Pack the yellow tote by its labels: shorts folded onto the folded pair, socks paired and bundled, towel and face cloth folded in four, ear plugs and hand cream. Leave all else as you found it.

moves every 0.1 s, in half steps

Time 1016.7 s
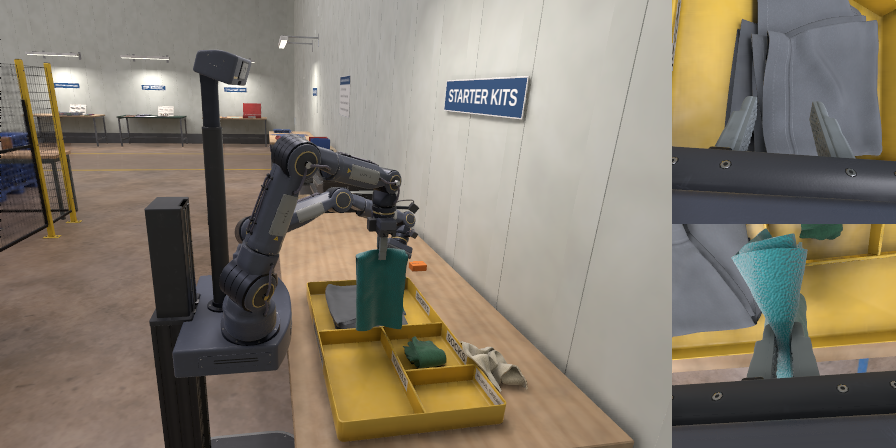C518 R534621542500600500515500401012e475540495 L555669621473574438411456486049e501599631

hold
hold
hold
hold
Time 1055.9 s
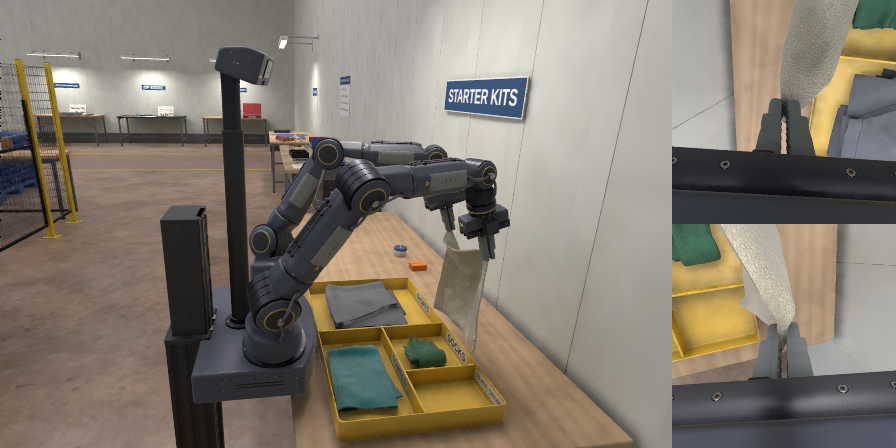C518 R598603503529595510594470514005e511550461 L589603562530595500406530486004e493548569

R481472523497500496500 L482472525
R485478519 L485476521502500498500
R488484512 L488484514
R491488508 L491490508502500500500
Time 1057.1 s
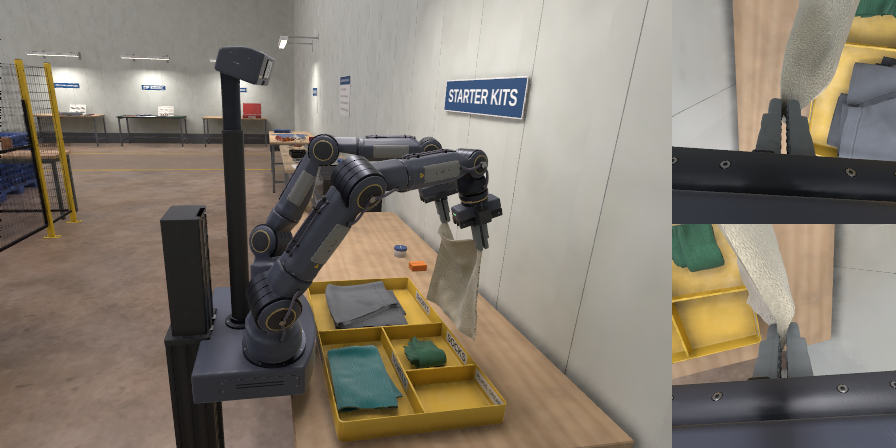C518 R595598507530595509594469515005e509548463 L586599566531595501406531486004e490545571

hold
hold
hold
hold
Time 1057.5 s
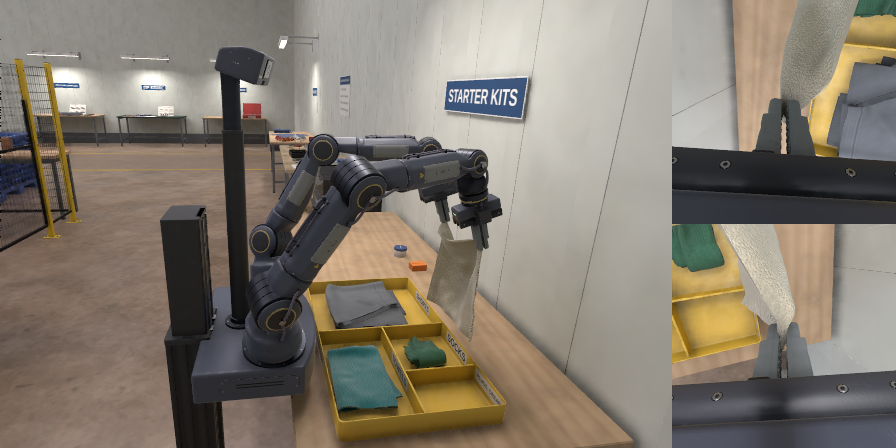C518 R595598507530595509594469515005e509548463 L586598566531595501406531486004e489545571

hold
B499504500
B499510500
R495498505498500498500 B498517500
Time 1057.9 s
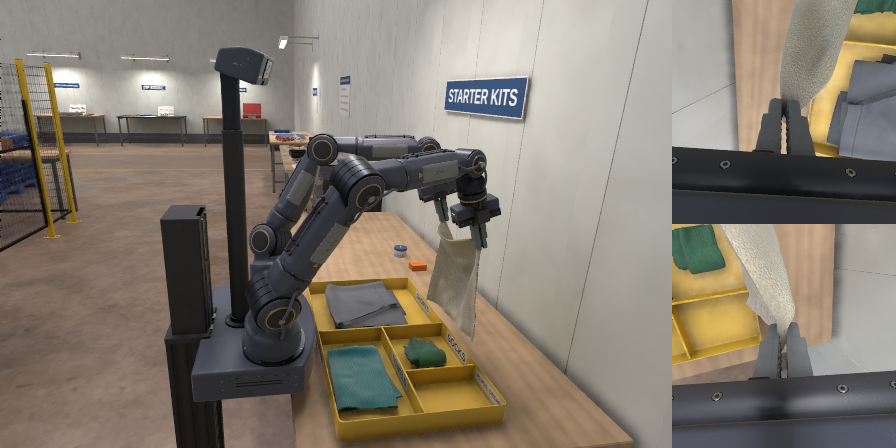C518 R595598509530595509594469515005e509548465 L585598568531595502406531486004e489545573

B496524500
L497498505 B495530499
R496496503 B495535499
B494541500
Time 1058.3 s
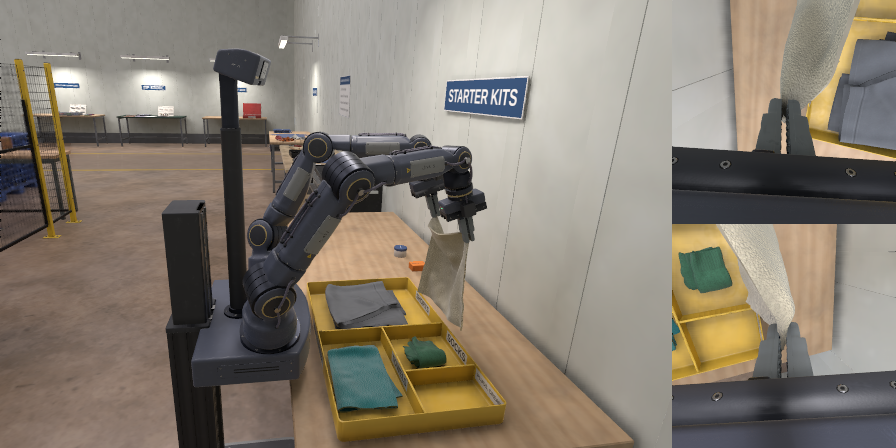C518 R590598523530595508594469515005e505548477 L581598582531595501406531486004e485545586

B493546500
B492551500
B492556500
B491561499
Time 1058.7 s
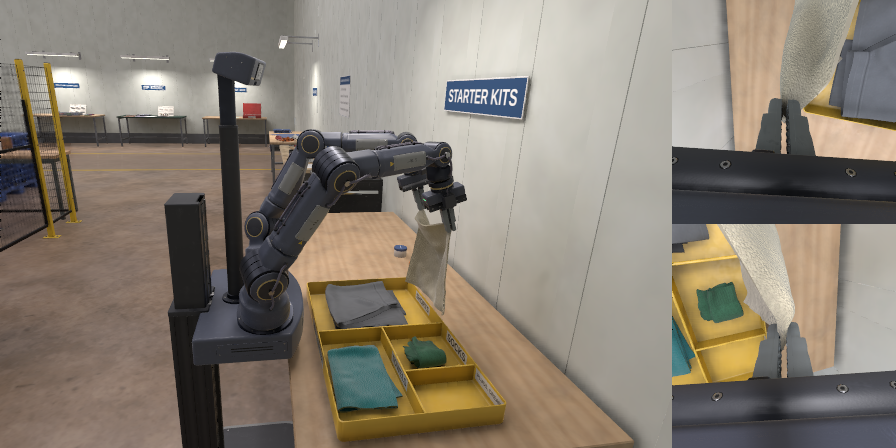C518 R583598546530595508594469515005e498548499 L574598605531595501406531486004e478545607

B491564499
B490565500
B490567500
B490570499
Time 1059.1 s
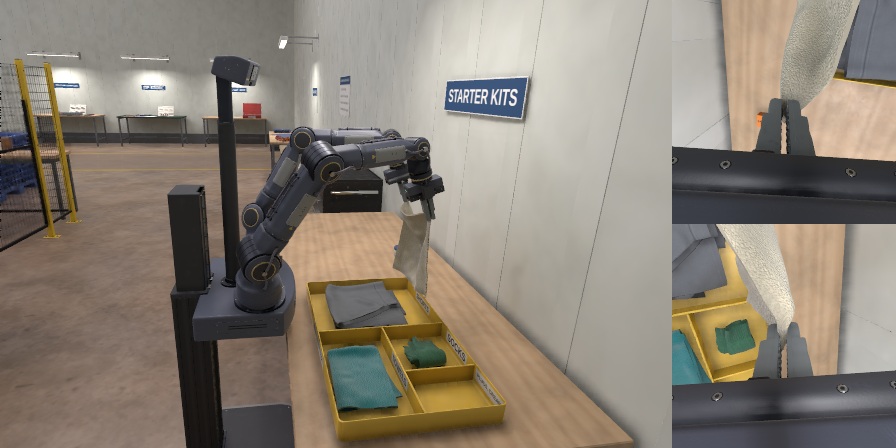C518 R574598574530595508594469514005e489548527 L565598633531595501406531486004e470545635

B489572499
B489572499
B489571499
B490568500
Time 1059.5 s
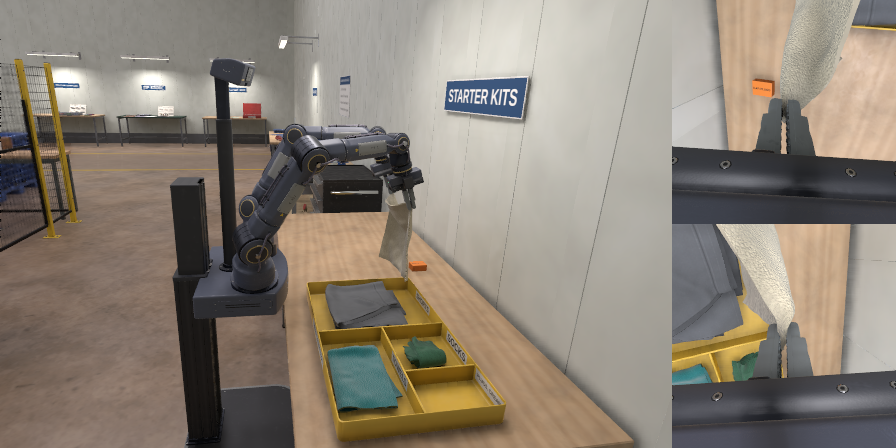C518 R565598604530595508594469514005e480548557 L556598663531595501406531486004e460545665

B490567500
B491565499
B491561499
B491558500
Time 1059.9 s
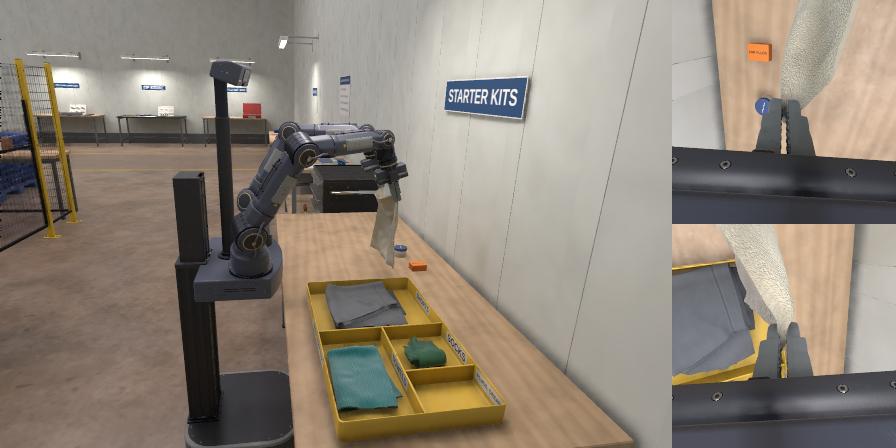C518 R556598631530595508594469514005e471548585 L548598691531595501406531486004e452545693

B492554500
B492551500
B493545500
B494540500
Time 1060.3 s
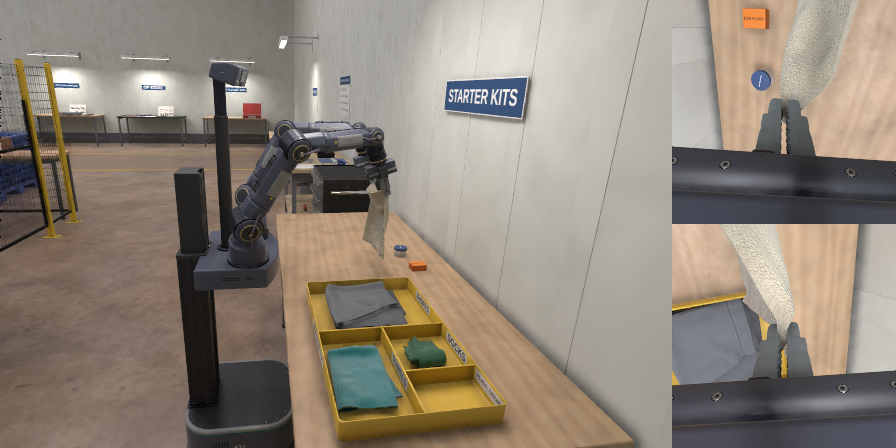C518 R550598652530595508594469514005e464548607 L541598711531595501406531486004e445545715

B495532499
B496527499
B497521500
B498514500
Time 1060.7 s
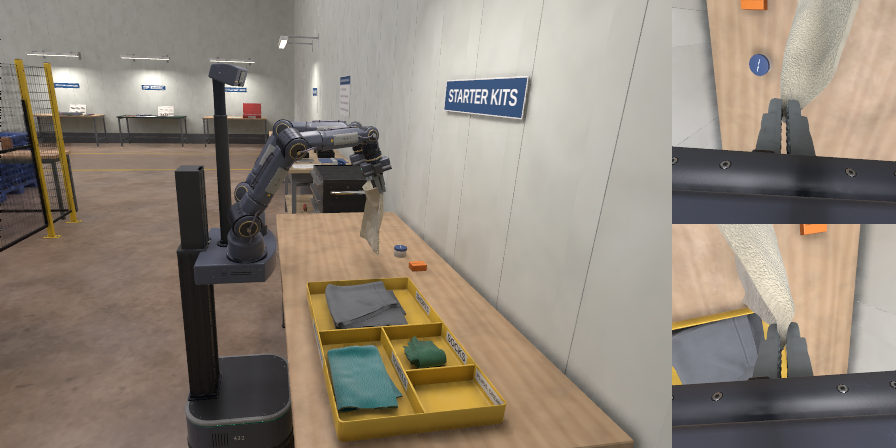C518 R547598662530595508594469514005e461548619 L538598721531595501406531486004e442545727

B499507500
hold
hold
hold
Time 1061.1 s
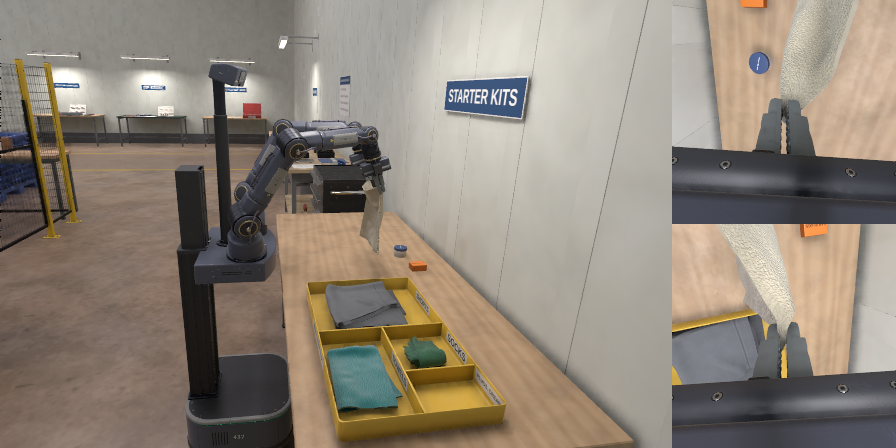C518 R547598663530595508594469514005e460548620 L538598722531595501406531486004e441545728

hold
R496498501
hold
hold
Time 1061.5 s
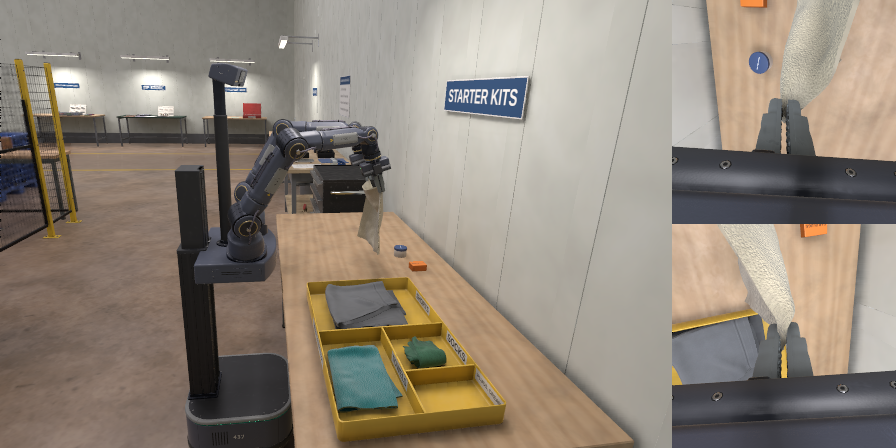C518 R546598663530595508594469514005e460548620 L538598722531595501406531486004e441545728

hold
hold
hold
hold
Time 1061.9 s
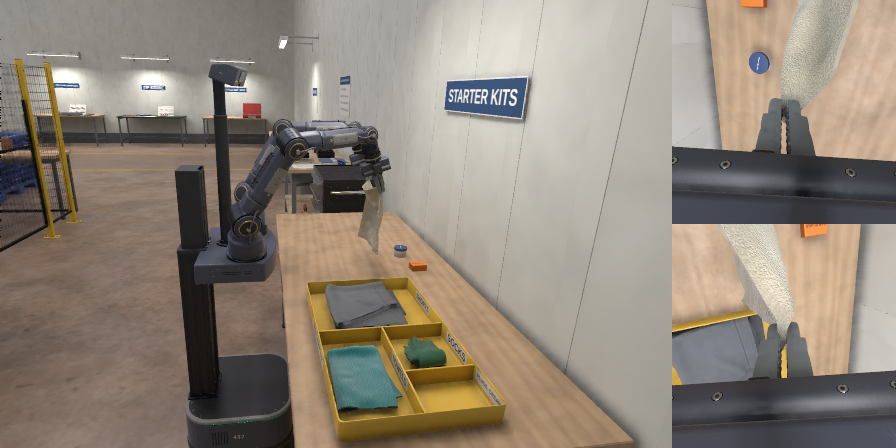C518 R546598663530595508594469514005e460548620 L538598722531595501406531486004e441545728

hold
hold
hold
hold
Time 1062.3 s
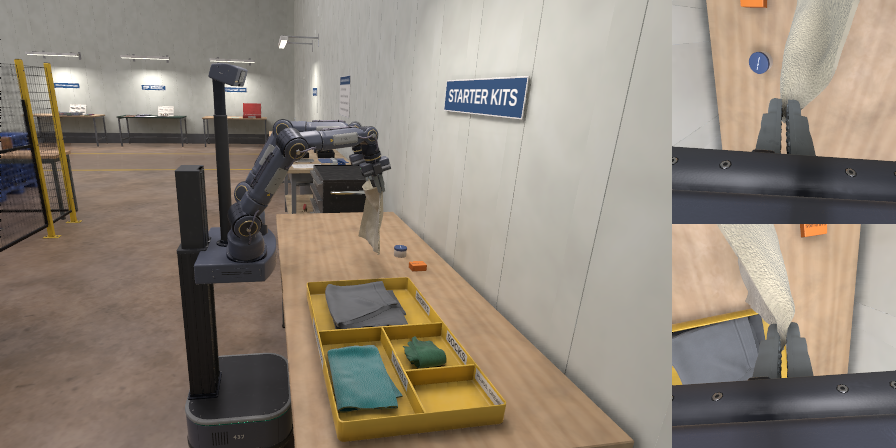C518 R546598663530595508594469514005e460548620 L538598722531595501406531486004e441545728

hold
hold
hold
hold
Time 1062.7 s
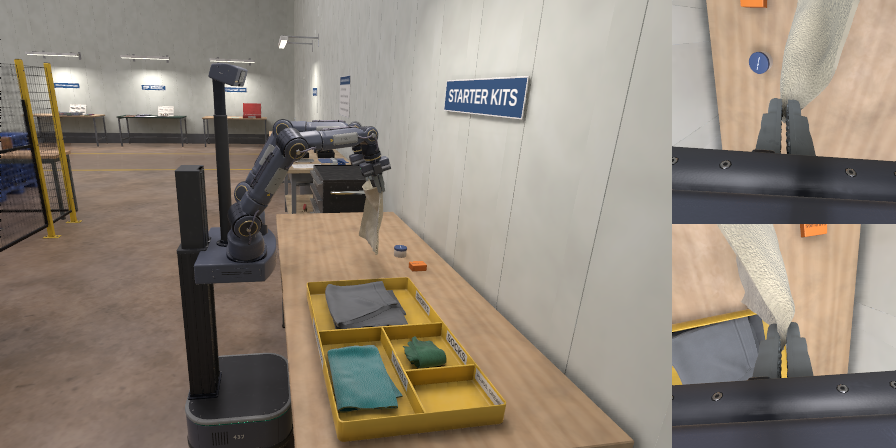C518 R546598663530595508594469514005e460548620 L538598722531595501406531486004e441545728

hold
hold
hold
hold
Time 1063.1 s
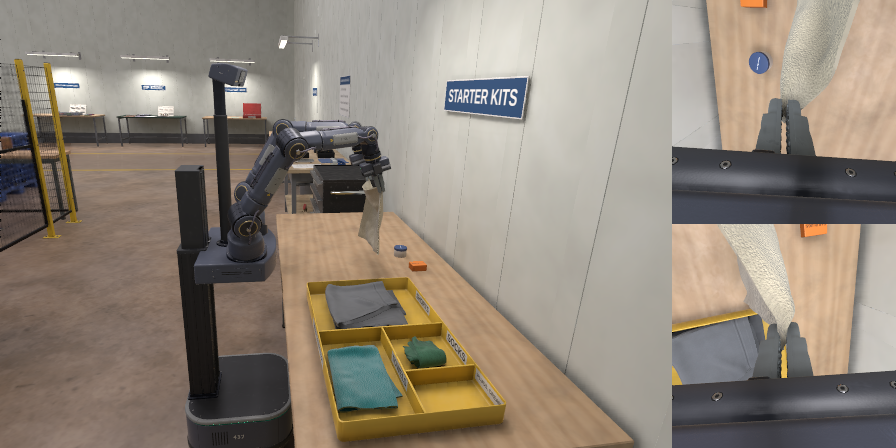C518 R546598663530595508594469514005e460548620 L538598722531595501406531486004e441545728

hold
hold
hold
R494500501 L494500501
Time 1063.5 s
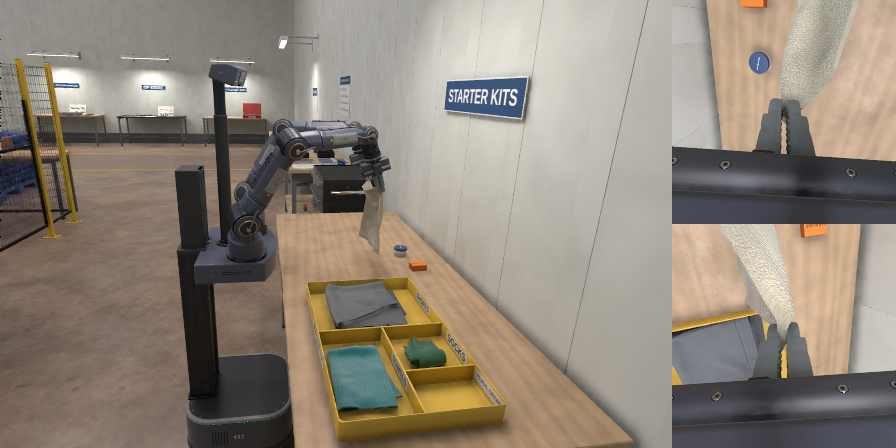C518 R546598663530595508594469514005e460548620 L538598722531595501406531486004e441545728

R492504499 L490504502500498500500
R486508500498500502500 L485508505500494502500
R480514499 L479514505499492504500
R476518500499500504500 L475518506499490504500
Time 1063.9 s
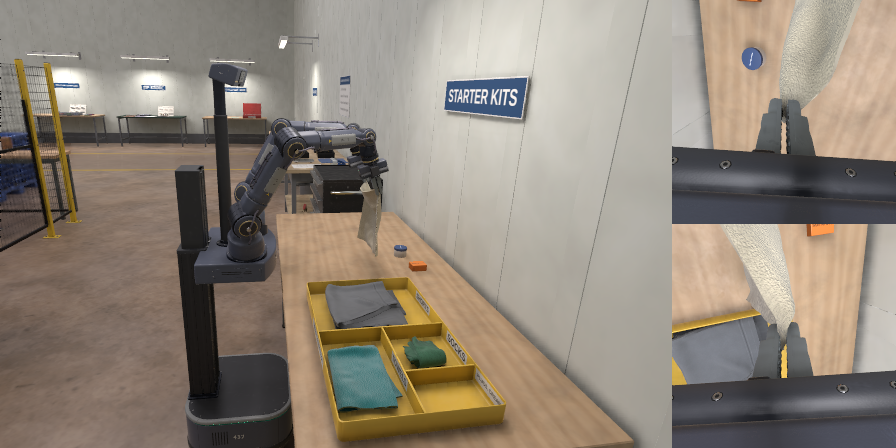C518 R543601663529595507594470514005e459547619 L535601723529596502406529482004e440544729

R472518501499500504500 L471522507499488504500
R470520501497500505500 L469522507499488504500
R469520499497500505500 L467522507499488504500
R469520499499500506500 L467522507499488504500
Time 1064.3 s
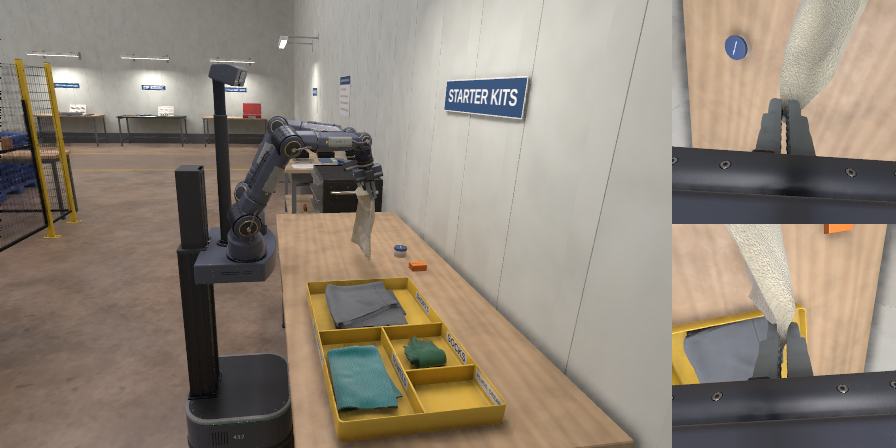C518 R537606663525597505595474515005e456546618 L528606725526597503407526473004e436542730

R469518499499500506500 L467520507499488504500
R469518499497500505500 L467520507499488504500
R467518499497500505500 L468520505499488506500
R467518499499500504500 L466520505499488506500
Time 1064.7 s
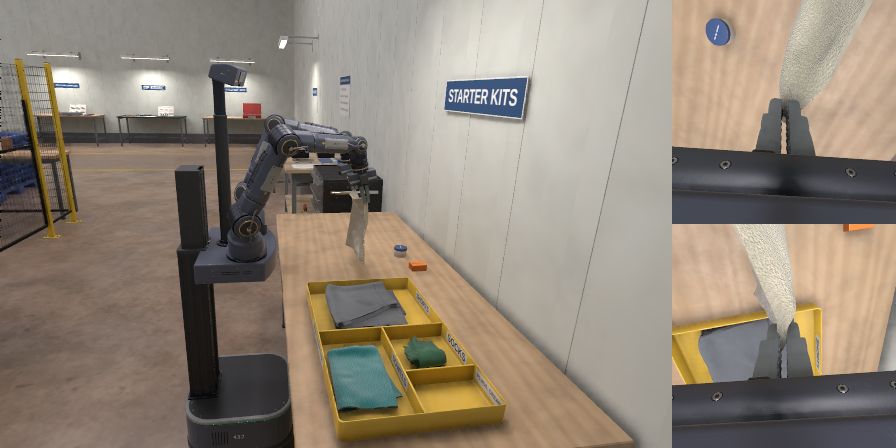C518 R531610663521598503596478515005e454545617 L522611726521598505409522464004e432541731

R469516499499500504500 L466520505499488504500
R467516499497500507500 L466518505497488505500
R467516499497500507500 L466518505497488505500
R467516499497500507500 L466518505497488507500
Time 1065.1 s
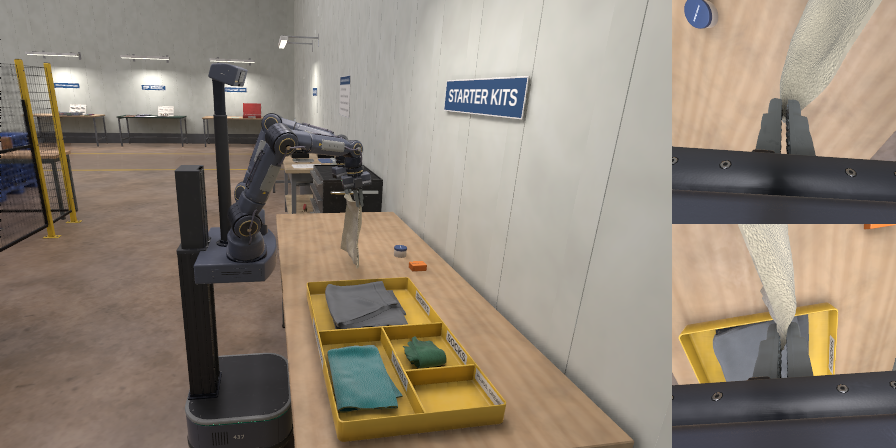C518 R524614662517598502597483515005e452544616 L514616727517598504412518455004e428540732

R467516499 L466518503497488507500
R467516497499500504500 L464518504497488505500
R467514497497500507500 L464518504497488505500
R465514500497500507500 L466516501497488505500
